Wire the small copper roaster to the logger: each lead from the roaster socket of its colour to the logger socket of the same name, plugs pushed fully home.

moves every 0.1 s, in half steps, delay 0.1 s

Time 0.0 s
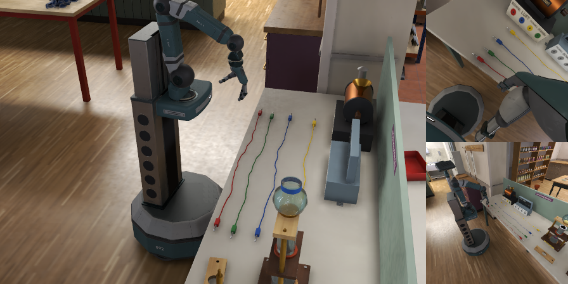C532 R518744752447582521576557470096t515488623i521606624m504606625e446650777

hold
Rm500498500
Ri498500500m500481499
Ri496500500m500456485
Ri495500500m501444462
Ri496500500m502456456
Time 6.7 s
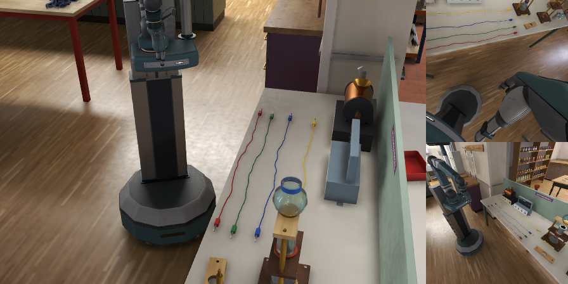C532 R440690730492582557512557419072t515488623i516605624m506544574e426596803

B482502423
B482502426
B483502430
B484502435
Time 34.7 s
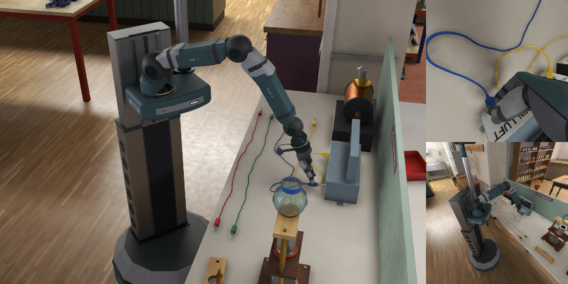C532 R593778619536562430521568570004t519533624i516558626m507545563e521654653

R502500500t499519493i504480492
R496500501
R491500502t498519493
R487500503t500515495i498484493
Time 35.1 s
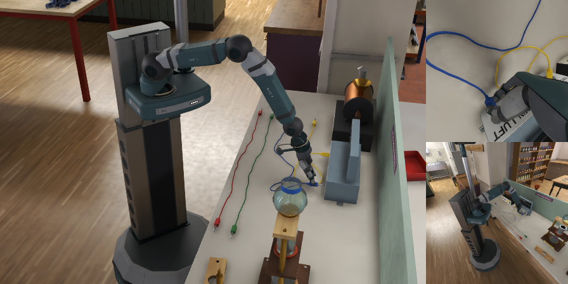C532 R593778619536561430521568570003t517533624i520558626m507545563e521654653

R489500502t503509498i496489496
Rt505508498i496490496
Ri500490497
R500498500i501491497
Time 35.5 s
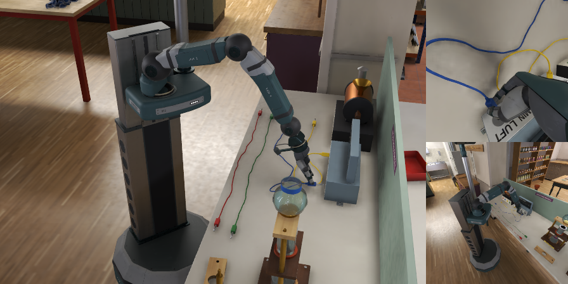C532 R591778620536561430521568570004t515532624i516558626m507545563e521653653

hold
hold
R502498500500502498500
R506496501501504496500
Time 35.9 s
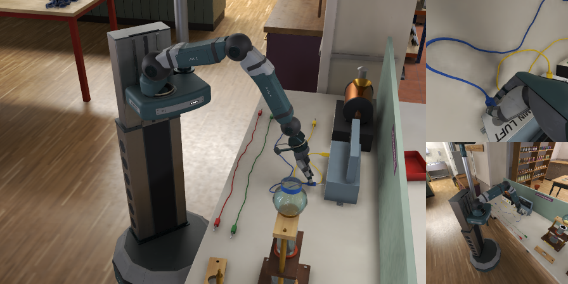C532 R591778620536561430521568570004t517532624i516558626m507545563e521653653

R508496502501506494500
R510496500501506494500
R515496497t500509497
R520498494500502498500
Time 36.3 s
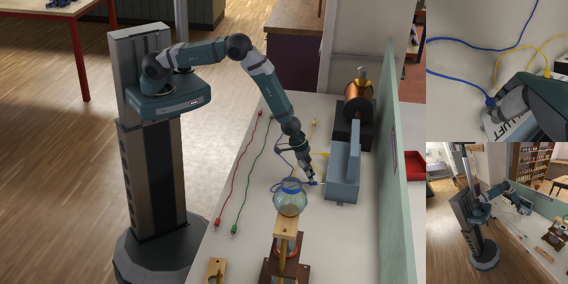C532 R593777620536561429526567570004t517532624i516559626m507545563e521653653

R515498495t499510497i502490497
Rt498512497i502488496
R502500498500500500500t498514496i502486495
Rt498516495i502484494
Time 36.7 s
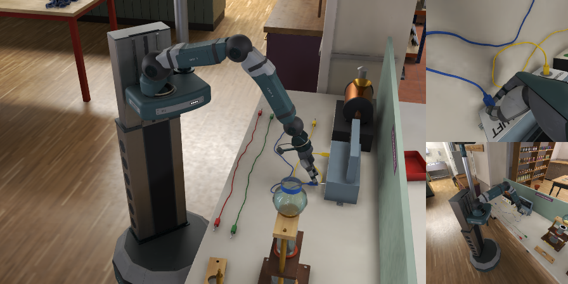C532 R595777619535561429527566570004t518533624i516558626m507545563e521654653

Rt499519493i503481492
R498502500t499520493i503480492
R494504501
R489504502
R489504502t500513496i503486495
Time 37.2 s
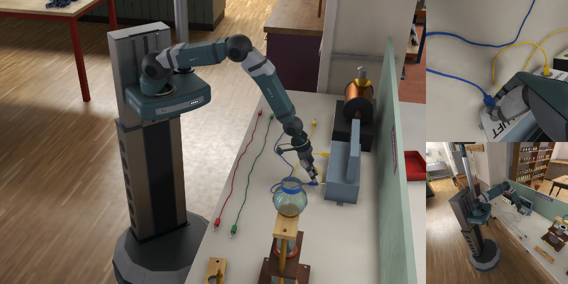C532 R594777619535561429527566570003t516533624i516558626m507545563e521654653

Rt500508497i502491497
hold
hold
Rt500510498
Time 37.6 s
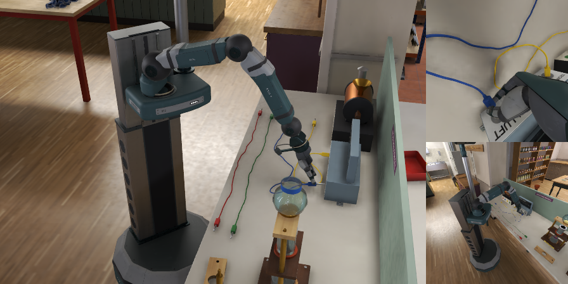C532 R593778620535561429527566570004t516532624i516558626m507545563e521653653

R493494503
R483484504
R470472506502504500500
R458464503505510497500
